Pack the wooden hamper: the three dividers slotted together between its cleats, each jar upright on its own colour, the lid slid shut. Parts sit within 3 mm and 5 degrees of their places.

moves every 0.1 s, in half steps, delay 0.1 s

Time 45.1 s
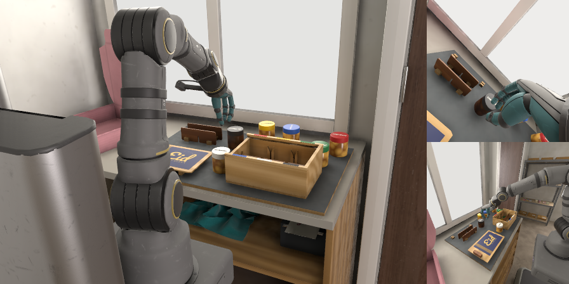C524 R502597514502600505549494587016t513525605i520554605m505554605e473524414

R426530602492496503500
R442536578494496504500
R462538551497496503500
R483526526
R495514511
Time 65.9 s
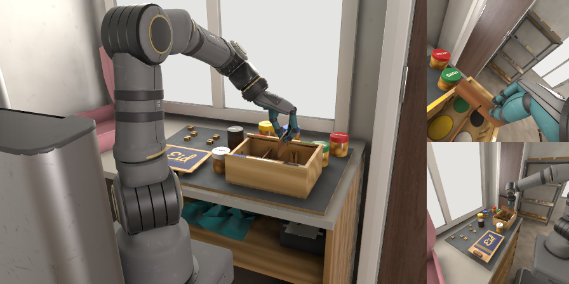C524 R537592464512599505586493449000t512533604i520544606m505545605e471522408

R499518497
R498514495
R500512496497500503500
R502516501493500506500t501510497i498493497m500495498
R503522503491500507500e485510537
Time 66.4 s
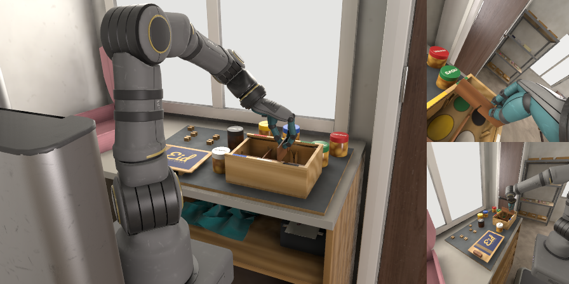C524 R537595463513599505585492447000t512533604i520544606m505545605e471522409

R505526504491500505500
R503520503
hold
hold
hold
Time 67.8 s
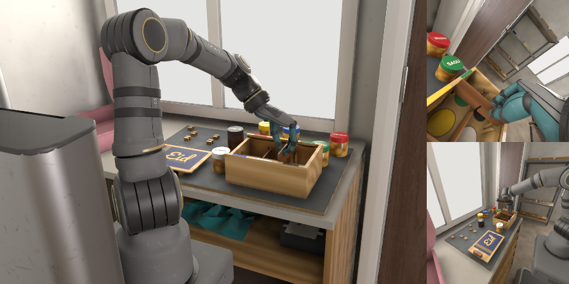C524 R537600464507600497583492445000t512533605i520543605m505545606e468526419

R503546499
R501550498
R500546500
R500536500
R501522498
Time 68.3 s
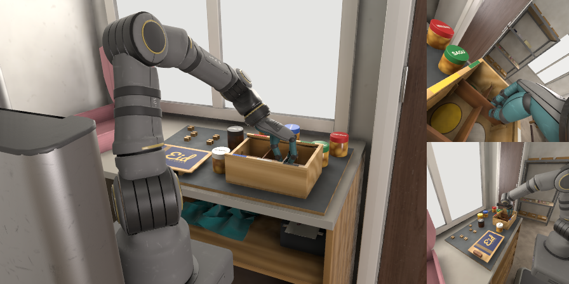C524 R537609464507600496583492445000t512533605i520543605m505545606e467528424

hold
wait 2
R502498501t501506498i499497499m500497499
Rt499500500i500499500m500499500
R502496501t500499500i500501500m500501500
R502494501t500498500i500501500m500502500
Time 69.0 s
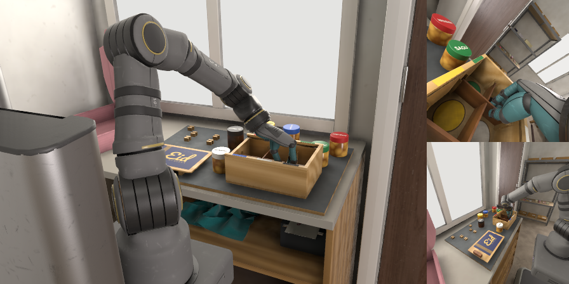C524 R537612464507600496583492444000t512532605i520544606m505545606e467529426

R500482500t500498500i500503500m500503500
R502466501500498500500t500497500i500504500m500503500
R506440502498492499500t501494499i500510500m500507499
R511424509499484497500t501495500i500508500
R528426522497476497500
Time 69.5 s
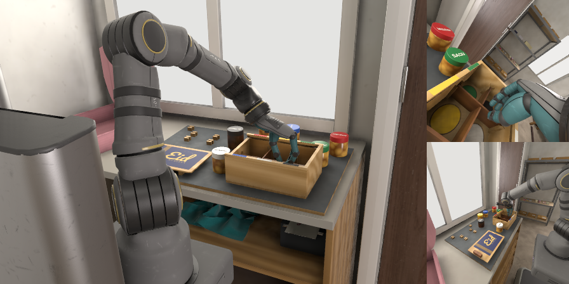C524 R538605464507600496584492447011t512527604i520550606m505550605e467527423

R543442537497472497500
R550466542497476497500
R543484537499480497500
R527496524
R514500512501494498500
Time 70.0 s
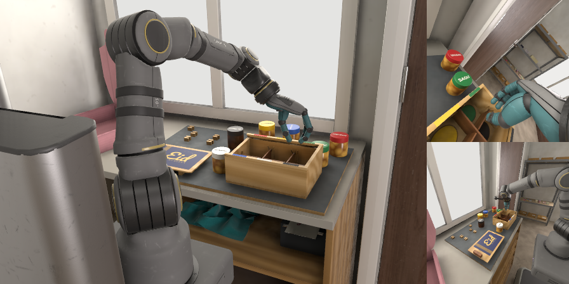C524 R546596471510599496592489462017t512524605i520554606m505554605e469527423

hold
R502500501
hold
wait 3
Rt500497501i500505501m500497498
Rt500486502i498517502m499488488
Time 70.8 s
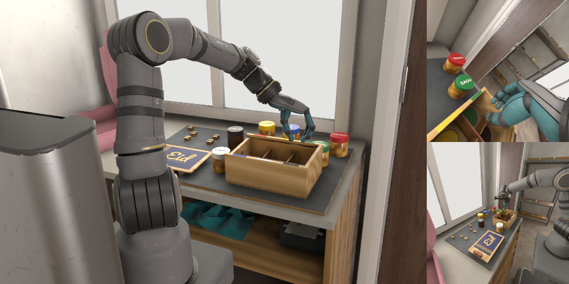C524 R546596472510599496592489463017t512524605i520554606m505554605e469527423

Rt500474501i497527501m499483473
Rt500470498i494529498m500488466
Rt500476496i495520496m501494470
Rt501487497i496510497m501500484
Rm501499493
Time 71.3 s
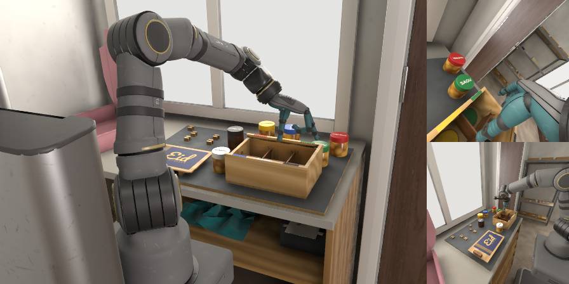C524 R546596472510599496592489463056t512493604i515586605m505537567e469527423

Ri499502499m500500497
R502498501t500506501i499497501
R510486506498494499500t499511501i499491501
R521474517499484497500t500512501i500486501
R545476538498472495500t500503501i500496501
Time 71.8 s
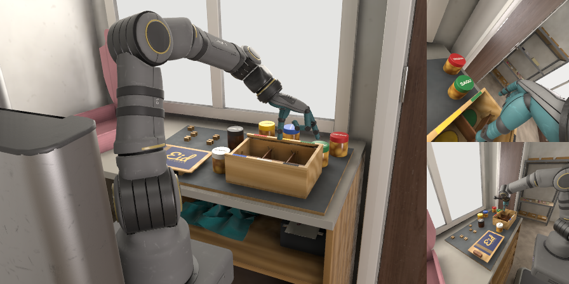C524 R547595472511599496593489464050t513497605i513583605m505537563e469527423

R567490558498462495500t500507501i500493501m500500498
R582516570499458493500t500503500i500497500m500499500
R578538568499456493500t500501499i500498499m500500501
R558550549500462494500t500499499i500500499m500500501
R534550529500472496500i500502500
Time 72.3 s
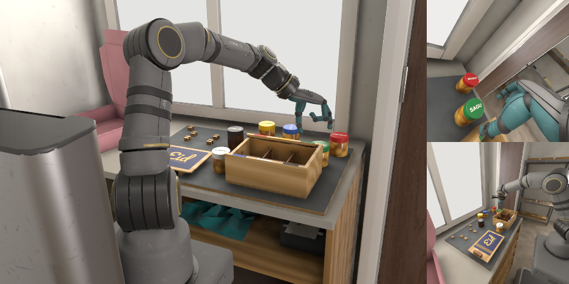C524 R561596484516599498598484491040t513503605i513575606m505536563e473531431

R515536510502482496500t500503500i500495500m500500499
Rt500501500i500498500m501500500
Rt500502500i500498500m500500499
Rt500507500i500494500m500500499
Rt500501500i500501500m499500500
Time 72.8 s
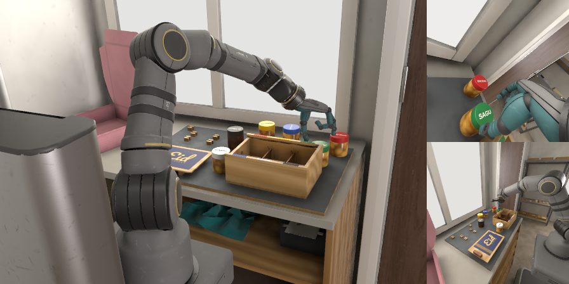C524 R564602487518598500598482501038t513504605i513573605m505537562e475534434

Rm500500501
Rm500500501
hold
Rt500499500
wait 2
R500516500
R499532502
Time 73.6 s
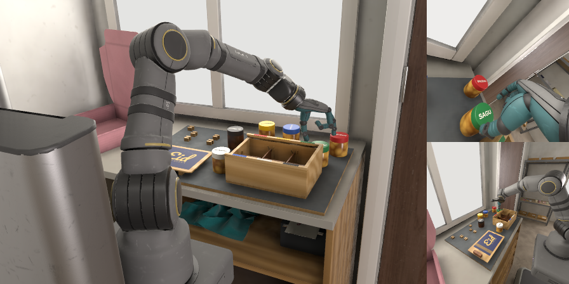C524 R564602487518598500598482501038t513505605i513574605m505537562e475534434

R499542502499502502500
R500542500
R501530498
hold
hold
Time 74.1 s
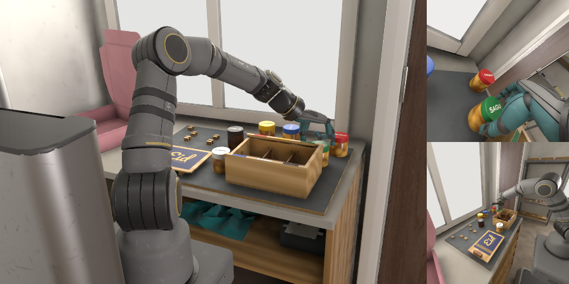C524 R563610487517599500599483500038t513505605i513574605m505537562e475536437

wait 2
Rt500504500i500496500
hold
Ri500496500
Rt500503500i500496500
Rt500503500i500495500
Rt500503500
Rt500504500i500500499
Rt500503500i500497500
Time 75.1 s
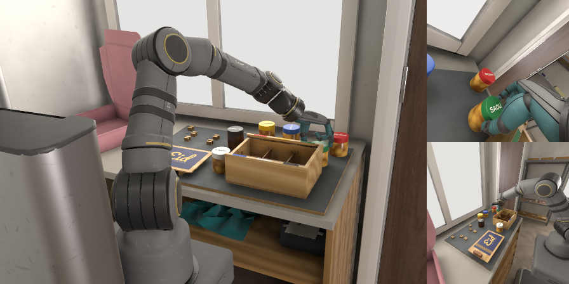C524 R563610487517599500599483500030t513509605i513568606m505537562e475536437

Rt500507499i500493499m500500497
Ri500491499
R502490501500498500500t500508499i501490499
R502472501500496500500t500509499m500500497
R500440500500492500500
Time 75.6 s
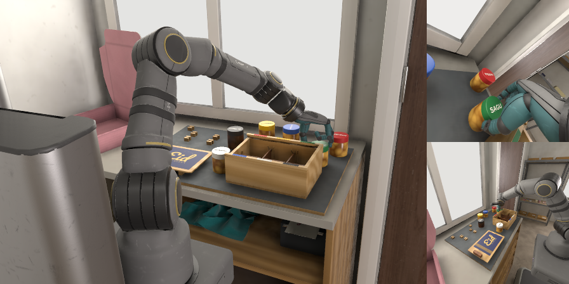C524 R563609487517599500599483500029t513510604i512566605m505537560e476536437

R497410497500486500500m500500497
R493386491500480500500m500500497
R489376485500478500500
R481390473500480500500
R468422461500482500500t501509499m500500498
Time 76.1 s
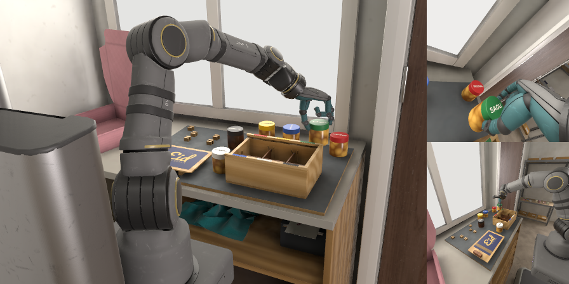C524 R562591486517599502598483511029t512510604i513566605m505537556e475529426

R455462447500482500500
R441496433500482500500
R444520436500484500500m500501499
R457536452500486500500
R476536473499490502500
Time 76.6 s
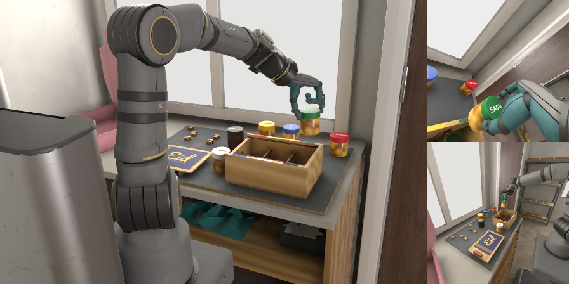C524 R552583474517598505595482525029t513510604i513566605m505537553e474522401

hold
R497510497
hold
hold
hold
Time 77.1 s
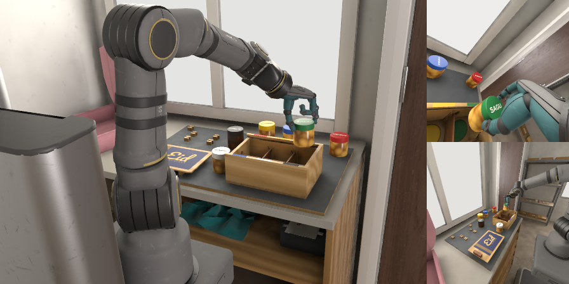C524 R550587471516599505595483528029t513510604i513566605m505538553e474522399

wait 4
R502518501
R504538502
R504564502
R502580501
R500580500
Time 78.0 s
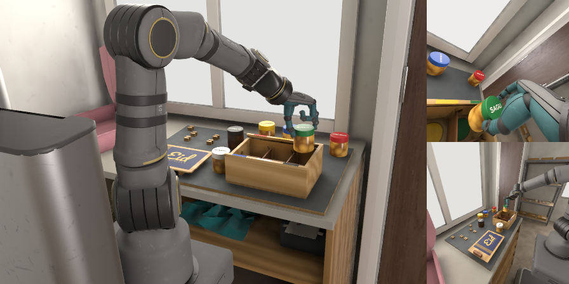C524 R550594472516599505595483528029t513510604i513566605m505538553e474522404

R500572500499500502500
R500556500
R502540501
R500524500
hold
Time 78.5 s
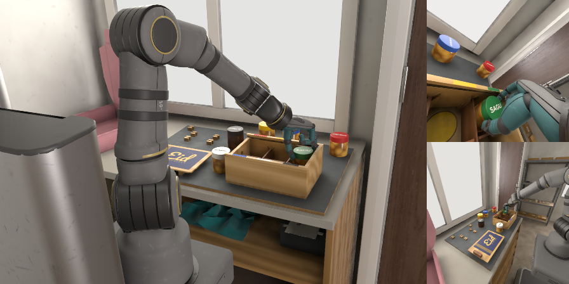C524 R550607472516599504595484528029t513510604i513566605m505538553e474523411

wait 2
Rt501506500i500493500
Rt500502500i500498500
Rt500499500i500501500
Rt500499500
Rt500498500i500502500
hold
R503496499
R503480499
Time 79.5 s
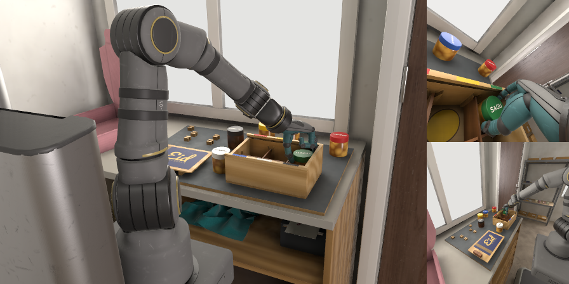C524 R550608472516599504595484528033t513508604i513569605m505538553e474523412

R502460501
R500436506i500501500m500499503
R497424514499498502500m500499504
R492436536498498504500m500499506
R486460561498496506500m500500505
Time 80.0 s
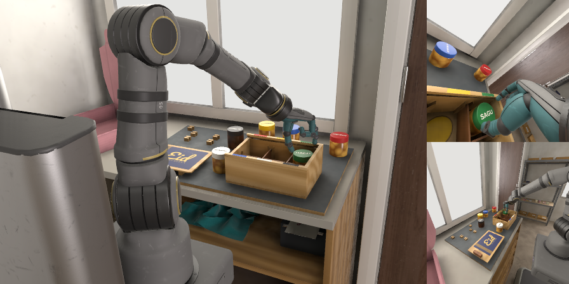C524 R550599472516599505595484528033t513508604i513570605m505537555e474522406

R479484595497496507500m500500505
R473494619496496509500
R469502634498496510500
R467506640498496510500m500500501
R466508642498496510500
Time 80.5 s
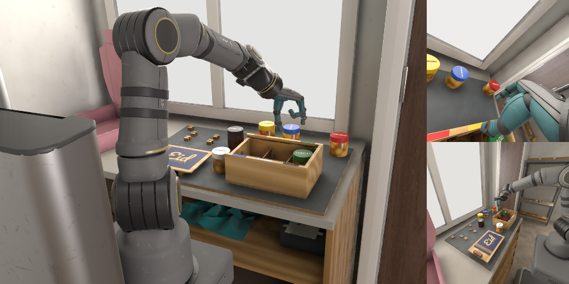C524 R545594491510599502595490531033t513508604i513570605m505537562e473526419

R467510640498494510500
R467516634498494510500
R468522625498494510500
R477526599
R486528568500498504500
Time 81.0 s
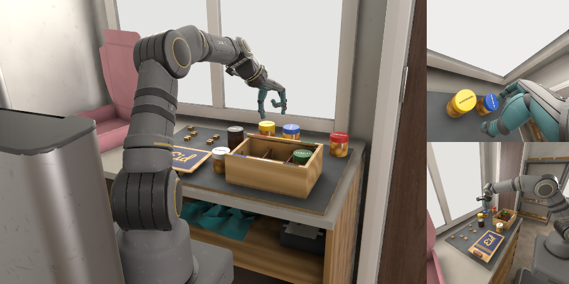C524 R538597520503600500594498534033t513508604i513570605m505536562e476539440

R493520534
hold
hold
hold
hold
